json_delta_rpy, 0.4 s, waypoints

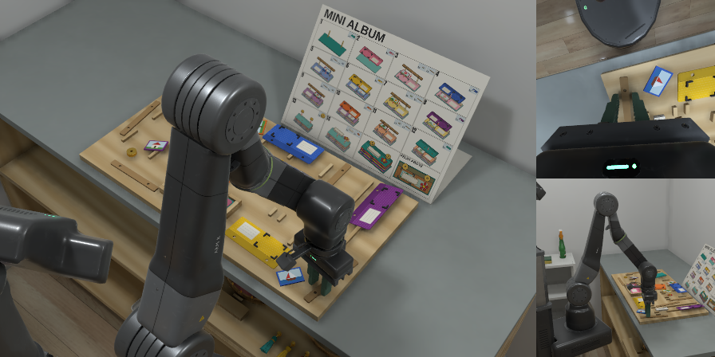R 346 -174 42, 0 0 -100, 47 88 1, 23. Camera -380 -340 1145, 63 24 -74, 35 -94 0

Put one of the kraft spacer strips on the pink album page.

{"arm": {"position": {"x": 0.5, "y": -0.5, "z": -11.1}}}
